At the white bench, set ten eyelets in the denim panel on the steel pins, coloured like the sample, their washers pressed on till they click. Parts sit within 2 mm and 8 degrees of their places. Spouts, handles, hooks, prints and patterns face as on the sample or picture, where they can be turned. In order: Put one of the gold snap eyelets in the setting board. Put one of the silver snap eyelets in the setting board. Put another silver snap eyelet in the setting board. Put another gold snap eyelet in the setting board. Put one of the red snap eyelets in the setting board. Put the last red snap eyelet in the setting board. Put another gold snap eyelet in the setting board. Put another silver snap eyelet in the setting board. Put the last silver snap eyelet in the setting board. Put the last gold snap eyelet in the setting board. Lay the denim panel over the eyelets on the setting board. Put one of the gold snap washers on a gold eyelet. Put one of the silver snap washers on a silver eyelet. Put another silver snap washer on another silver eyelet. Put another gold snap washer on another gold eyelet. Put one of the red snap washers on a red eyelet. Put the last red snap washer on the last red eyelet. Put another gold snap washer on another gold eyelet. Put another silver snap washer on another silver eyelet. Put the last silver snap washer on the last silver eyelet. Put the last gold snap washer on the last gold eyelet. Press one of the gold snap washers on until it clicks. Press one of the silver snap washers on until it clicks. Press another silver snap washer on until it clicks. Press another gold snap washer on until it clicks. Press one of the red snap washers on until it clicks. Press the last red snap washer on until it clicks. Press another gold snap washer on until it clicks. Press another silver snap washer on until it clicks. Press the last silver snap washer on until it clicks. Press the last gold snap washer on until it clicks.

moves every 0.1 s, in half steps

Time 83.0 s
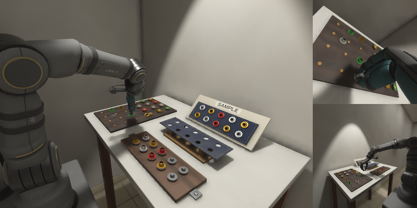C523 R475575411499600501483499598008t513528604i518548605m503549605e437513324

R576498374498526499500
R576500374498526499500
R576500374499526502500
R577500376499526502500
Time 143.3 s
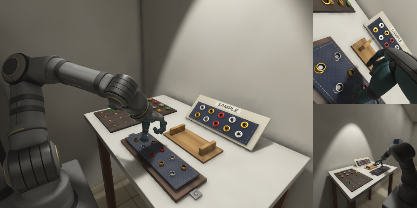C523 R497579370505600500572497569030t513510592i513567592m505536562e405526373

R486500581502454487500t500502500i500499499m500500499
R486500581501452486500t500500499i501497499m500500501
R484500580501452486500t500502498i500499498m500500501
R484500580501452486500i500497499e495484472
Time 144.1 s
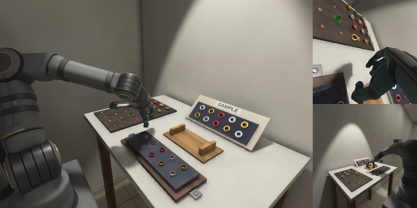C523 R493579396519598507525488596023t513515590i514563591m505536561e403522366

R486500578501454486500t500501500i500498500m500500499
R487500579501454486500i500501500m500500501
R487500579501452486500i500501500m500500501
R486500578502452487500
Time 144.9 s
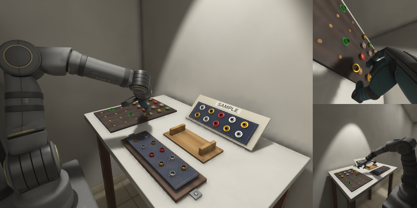C523 R488580422527594521471487595022t513516590i514563591m505536562e414517362

R490524562502462487500
R493532544501472491500
R497528525502482494500
hold
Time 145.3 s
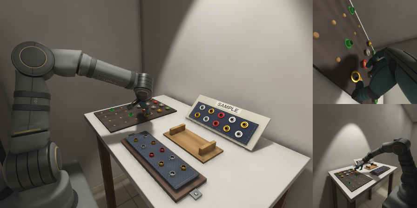C523 R487584429528592526455489589022t513516590i514563591m505536562e420518365

R500506503
hold
hold
hold
R506512502502500504500
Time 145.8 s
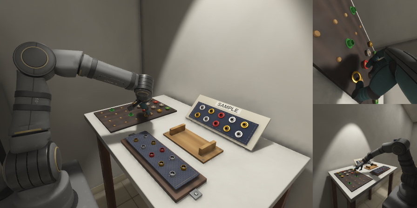C523 R487584430528592526455489588022t513516590i514563591m505536562e420519366

R509524504504500505500
R513532507504500505500
R511528505
R508518503
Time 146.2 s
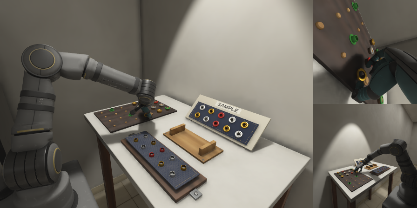C523 R488589431526592528455486588022t513516590i514563591m505536562e422520369

hold
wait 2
Rt501503500i500498500
Rt502508500i501492501
Rt501505500i500499500
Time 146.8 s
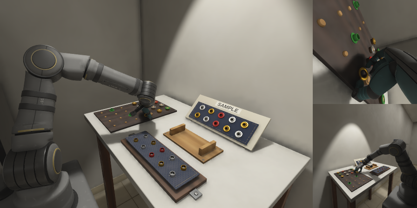C523 R488590431526592528455486588018t514518590i514561591m505536562e423521369

Rt500503499i500498499m500500498
Rt500501500i500496500m500500501
Ri500496500m500500501
Rt500502501i500496501m500500501
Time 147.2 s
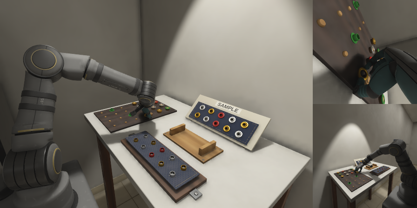C523 R488589431526592528455486588013t514522590i514557591m505536562e423521369

Rt500499500i500499500
Rt500502499i500497499m500500498
Rm500500497
Rt501504499i501496499
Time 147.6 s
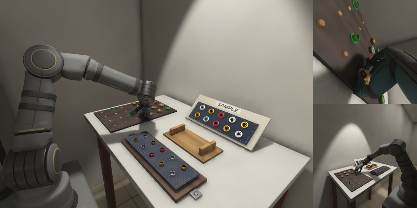C523 R488589431526592528455486588012t514522590i514556591m505536561e423521369

Rm500500497
hold
Rt500503499i500496498m500500497
hold
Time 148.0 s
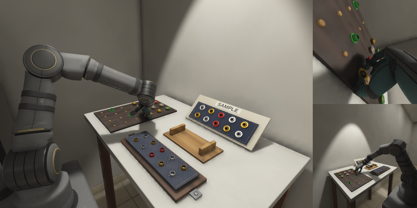C523 R488589431526592528455486588012t514522590i514556591m505536557e423521369

Rm500500497
hold
R501494498e496502505
R501484498
R500466493499502502500
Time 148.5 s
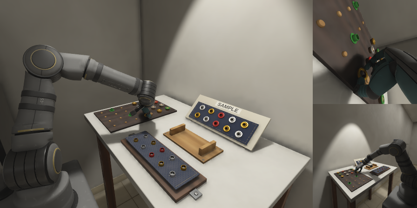C523 R488589431526592528455486588012t514522590i514556591m505536555e422521370

R498450482499504504500
R496446455496516509500
R494452427492526514500e470472436
R492468405490536517500e455480446
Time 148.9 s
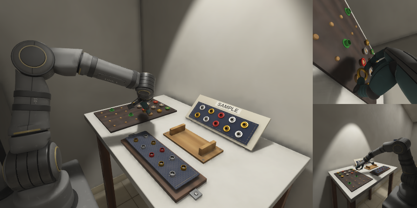C523 R488581425524594525461486591012t514522590i514556591m505536555e420517362

R490482394489540522500e445494470
R489492391489540522500
R489494389489540522500
R489496389489540522500
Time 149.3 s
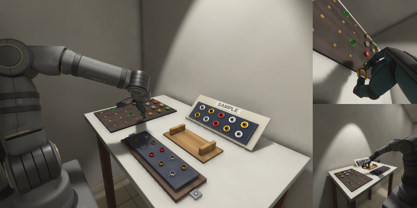C523 R486579408517597514484488598012t514522590i514556591m505536555e411517359

R489496389488542521500
R489498389488542521500
R491502390488540521500
R490506394489540522500
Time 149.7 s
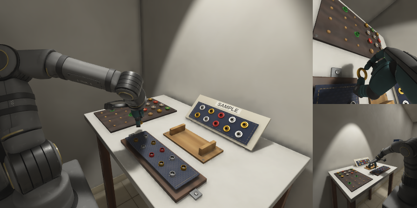C523 R483579390509599506508494600012t514522590i514556591m505536555e404520363

R491514403489536519500
R495520425492526514500
R496526450494514508500
hold
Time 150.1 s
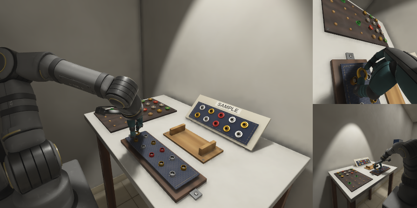C523 R482581376500600501524499597012t514522590i514556591m505536555e403522365

R500512490
hold
hold
hold
R503504500
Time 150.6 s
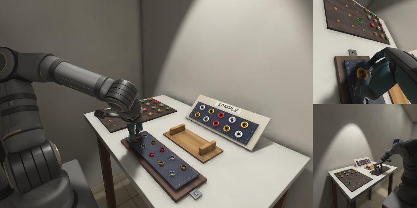C523 R482583375500600500525500597012t514522590i514556591m505536555e404522365

R504506501
R504510501
R503512500
R501512498
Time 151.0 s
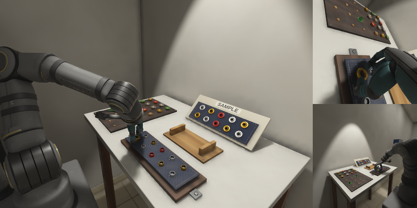C523 R482584375500600500525500597012t514522590i514556591m505536555e404521365

R501512498
hold
hold
R503502500
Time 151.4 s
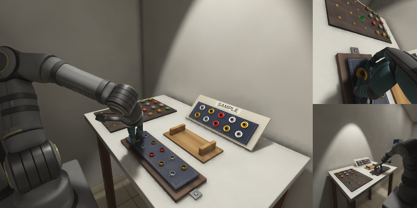C523 R482586375500600500524500597011t514522590i514556591m505536555e404521365

hold
Ri501497499m500501500
Rt500502500i500498500
Rt500501500i500499500
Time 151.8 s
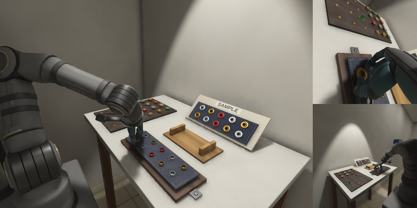C523 R482586375500600500525500597012t514522590i515556591m505537555e405521365

Rt500500499i499500500m500499500
Rt500499500i500501500m500499500
Rt500498500i500502500
Rt500497500i500503500
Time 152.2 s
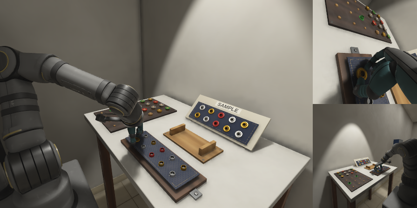C523 R482586375500600500525500597013t514522590i514557591m505536555e405521365

Rt500496500i500503500
Rt499494500i499506500m500500503
Rm500500505
Rm500500505
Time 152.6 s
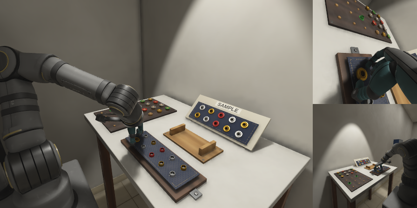C523 R482586375500600500525500597021t513516590i514562591m505536557e405521365

Rm500500504
Rm500500503
hold
R500494500
R500486500
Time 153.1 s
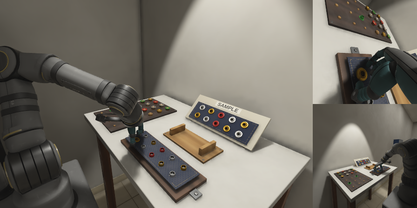C523 R482586375500600500525500597023t513515590i513564591m505536562e405521365

R500474500
R503464500
R503466500
R503476500
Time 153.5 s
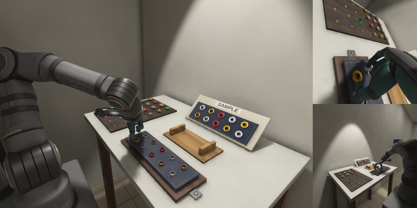C523 R482581375500600500525500597023t513515590i513564591m505536562e404522366

hold
hold
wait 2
Rt500500501i500501502m500500501
Rt501496507i500506508m500501510
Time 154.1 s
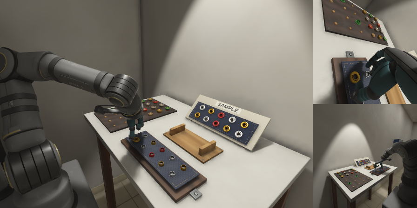C523 R482580375500600500525500597023t513515590i513564592m505536562e403522366

Rt501488513i501516513m499513530
Rt502479512i503520510m498532539
Rt500480506i504515505m499549531
Rt499487501i504508500m500537515
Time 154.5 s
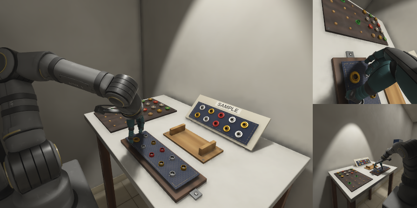C523 R482580375500600500525500597067t515496604i516585605m503564603e403522366

Rt498494499i502504499m500525502
Rm500511499
hold
hold
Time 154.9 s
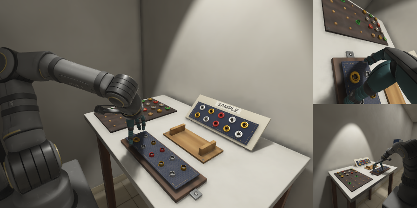C523 R482580375500600500525500597081t513490603i517586605m504590605e403522366

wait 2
R503492507t500509501i500497500m500494500
R504484518t500515501i500491500m500489500
R508480543t500515501i500491500m500487500
R513484571t500505500m500488500e497500498
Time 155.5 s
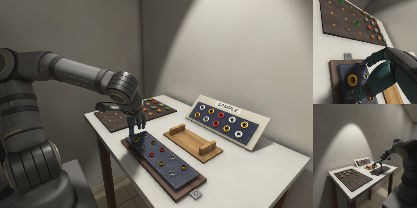C523 R482578377500600500525500597063t513503605i517577606m504580605e403522366

R518490599t500504500i500499499m500495500
R521494618i500498499m500496500
R523496630i500497500
R523498635t500504500i500498500m500498500
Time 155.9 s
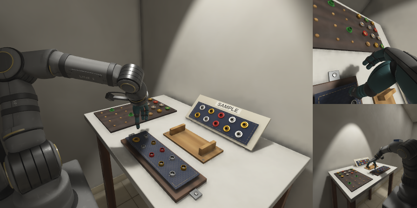C523 R485577395499600499524501597055t513506605i517574605m504573605e405522366

R524500638t500501500i500498500
R524500638
R524500638t500499500
R525498636e541528552
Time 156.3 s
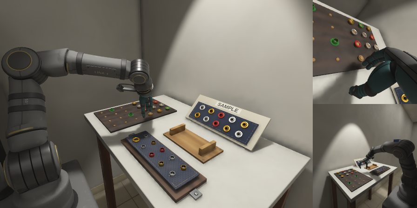C523 R489577417499600499524501597052t513507605i517572605m504572605e411523370

R525500636e543540563
R525502636
R524508631
R522512620
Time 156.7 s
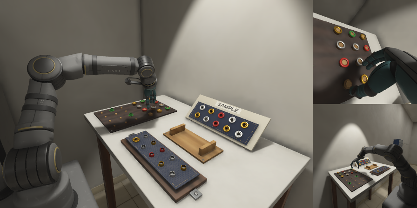C523 R492576439500600499524501597053t513507605i517572605m504572605e418529381

R518522592
R513528561
R508524533
hold
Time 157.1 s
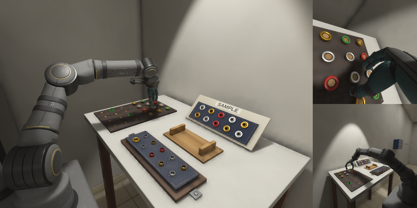C523 R494580451500600499524501597053t513507605i517572605m504572605e424535386

hold
hold
hold
R502512497501500498500t500505500i500494500m500494500
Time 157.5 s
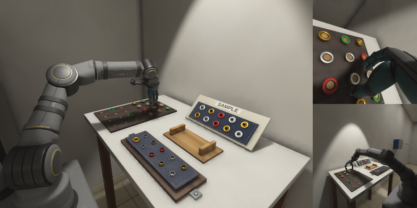C523 R495581452500600500525500597052t513507605i517572605m504572605e424536386

R505526496t500511500i500489500m500489500
R505532496t500511500i500488500m500488500e494510508
R504528498t500511500i500488500m500488500
R502518497t500510500
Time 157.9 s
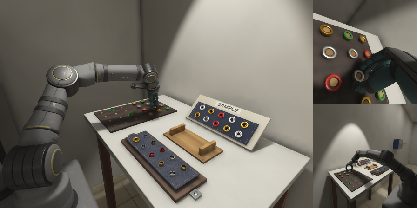C523 R495586452500600500525500597026t513519605i517558605m504558605e423537387

Rt500503500m500495500
R501502498i500499500m500499500
Rt500503499i500497499
Rt500508498i500494498m500498499
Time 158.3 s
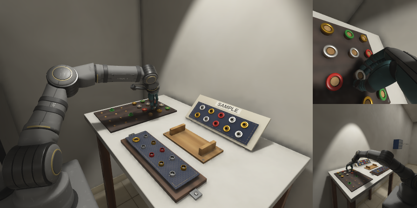C523 R495586452500600500525500597022t513522605i517556605m504555605e423537388

hold
R501492498t500508498i500494499m500497499
R502482497i500494499
R501464488
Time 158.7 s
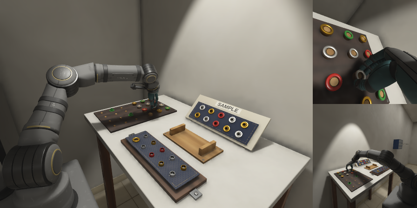C523 R495585451500600500525500597020t513523604i518555605m504555605e423537387

R500452473t501508498
R496450438
R492458401e467452454
R489472374e458446442
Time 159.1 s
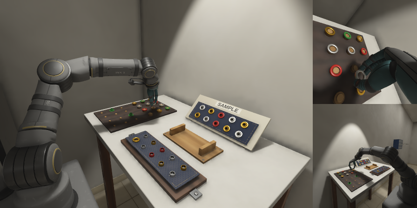C523 R494578441501600500525499597020t513523604i518555605m504555605e421532383

R487484360e458448435
R489494354e462452433
R489500351e465458435
R489502351e468466442
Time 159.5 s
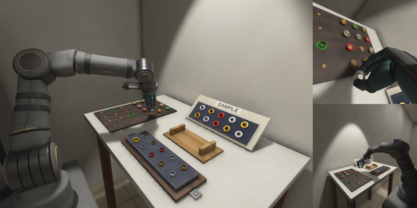C523 R492576418501600501525499597020t513523604i518555605m504555605e414523372

R487502353e471474452
R487502353e472484463
R488504356
R489508364
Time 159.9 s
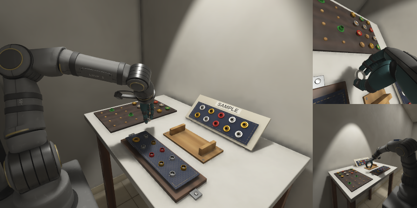C523 R490577395501600501525499597020t513523604i518555605m504555605e410520365

R490514380
R494520412
R497526446
R499522474
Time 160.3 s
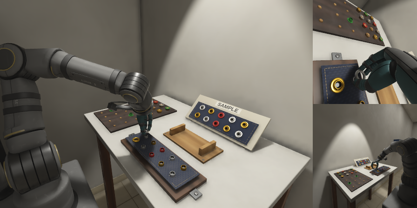C523 R489580381501600501524499597020t513523604i518555605m504555605e409519363

hold
hold
Ri499493498m500497499
hold
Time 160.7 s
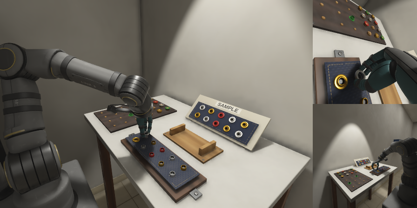C523 R489581381500600500525500597020t513523604i518555605m504555605e409519363

hold
R504500501
R506502502
R504506501
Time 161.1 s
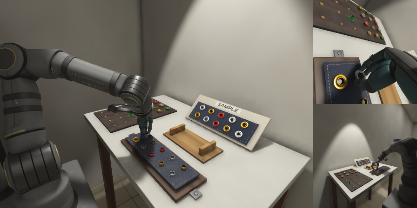C523 R489582381500600500524500597020t513523604i517555605m504554605e410519363

R503510500
R503512500
R503510500
hold
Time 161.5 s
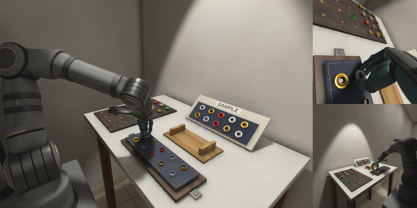C523 R490583381500600500525500597020t513523604i517555605m504554605e410519363

hold
hold
hold
Rt501507498i500494498m500498499
Rt501505499i500495499
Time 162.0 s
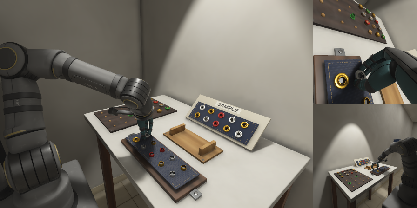C523 R489583381500600500525500597020t513522604i517554605m503554605e411519363

Rm500499500
hold
Rt500506499
hold
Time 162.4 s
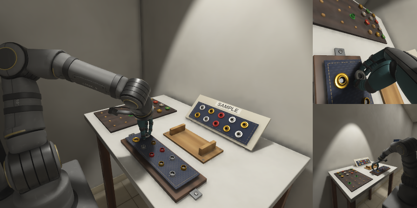C523 R489583381500600500525500597020t513522604i517554605m503554605e410519363

hold
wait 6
Rt500505499i500497499
Rt500502500i500499500
Rt500499500i500501500m500501500
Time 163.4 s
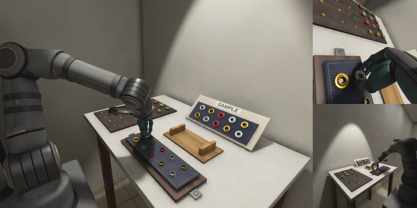C523 R489583381500600500525500597021t513522605i518555605m503554605e410519363

Rt500499500i500501500m500502500
Rt500498500i500502500m500503500
Rt500497500i500503500m500503500
Rt500494500i500507500m500506500
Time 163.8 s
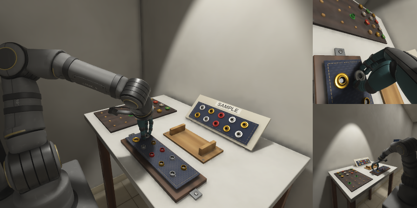C523 R489583381500600500525500597026t513519604i518557605m503558605e410519363

Rt500487500i500514500m500511500
Rt500482499i500519499m500513500
Rt500483499i500517499m500510500
Rt500495500i500512499
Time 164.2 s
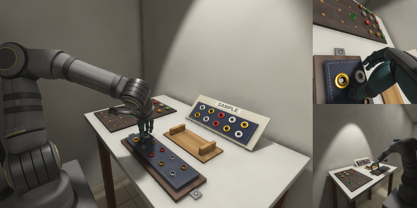C523 R489583381500600500525500597060t513502604i518577605m503571605e410519363

Rt500502500i500500501
Ri500495501
Rt500503500i500494500
Rt500502500i500496500
hold
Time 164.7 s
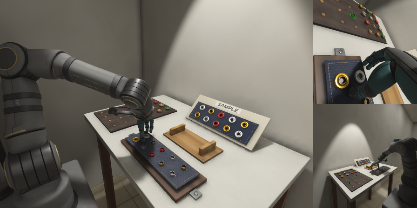C523 R489583381500600500525500597054t513506604i518572605m503572605e410519363

hold
R502488501
R501476506
R496466529
R491464557
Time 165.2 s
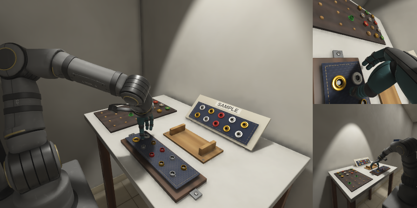C523 R489581382501600500525500597053t513506604i518572605m503572605e410519364

R485472590
R480480614
R478490627
R477496634
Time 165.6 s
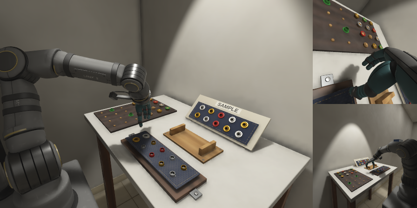C523 R486577398500600500525500597053t513506604i518572605m503572605e405522367

R477498634
R476500636
R476500636
R476500636
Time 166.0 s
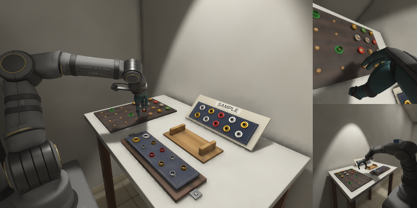C523 R482577420500600499524501597053t513506604i518572605m503572605e405525371

R479500635
R477500634e512536548
R479504628e514540552
R481510619e515542551
